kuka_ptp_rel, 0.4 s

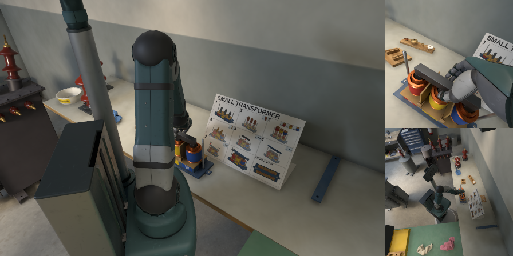R joints -73 17 135 -15 35, 167 469 153, -28 27 -92, 69 72 1, 41, tips 15 19 125, 21 75 125, 4 75 125. Torso joints 598. Base. Camera 92 -447 814, 12 81 -57, 98 -18 -4

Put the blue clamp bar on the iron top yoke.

PTP_REL {A1 1.45, A2 -6.71, A3 0.54, A4 6.17, A5 -0.31}
GRIP(40.7)
